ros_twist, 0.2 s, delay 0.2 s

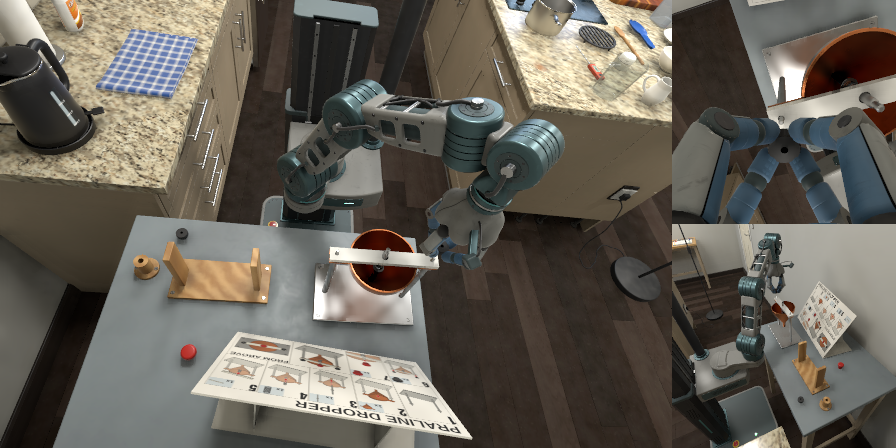R 473 214 285, -1 0 -100, -87 -48 1, 20, tips 0 -19 157, 19 0 157, 0 20 157, -20 0 156. Base. Camera 778 -69 846, -51 12 -85, 0 99 14

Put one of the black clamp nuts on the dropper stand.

twist: {linear: {x: 0.000, y: 0.000, z: 0.000}, angular: {x: -0.02, y: 0.02, z: 0.01}}
gripper: {position: 0.005}
thumb: {thumb_x: 0.000, thumb_y: 0.000, thumb_z: 0.000}
index: {index_x: 0.000, index_y: 0.000, index_z: 0.000}
middle: {middle_x: 0.000, middle_y: 0.000, middle_z: 0.000}
ring: {ring_x: 0.000, ring_y: 0.000, ring_z: 0.000}
cmd_vel: {linear: {x: 0.000, y: 0.000}, angular: {z: 0.00}}
